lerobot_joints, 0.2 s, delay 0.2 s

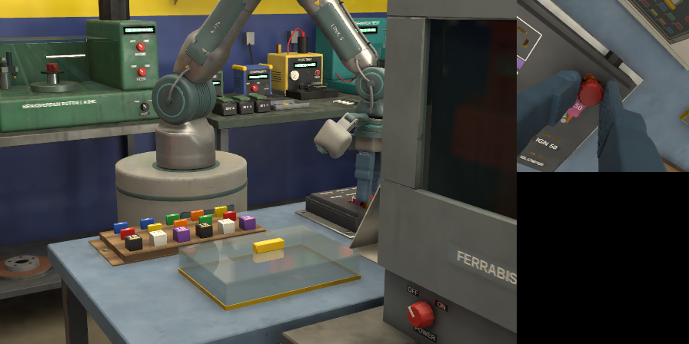R joints -33 30 113 -10 39 -162, 461 243 75, 4 -11 -99, 39 -91 11, 24. Torso joints 222. Base. Camera 1659 -702 499, -85 48 -24, 49 87 0
{"j1.pos": -32.7, "j2.pos": 29.8, "j3.pos": 112.6, "j4.pos": -10.2, "j5.pos": 39.0, "j6.pos": -162.4, "grip.pos": 27, "t1.pos": 222.2, "forward.pos": 0.0, "left.pos": 0.0, "turn_left.pos": 0.0}

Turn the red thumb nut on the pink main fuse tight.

{"j1.pos": -32.0, "j2.pos": 30.5, "j3.pos": 111.3, "j4.pos": -6.0, "j5.pos": 43.1, "j6.pos": -126.0, "grip.pos": 21, "t1.pos": 222.3, "forward.pos": 0.0, "left.pos": 0.1, "turn_left.pos": 0.0}
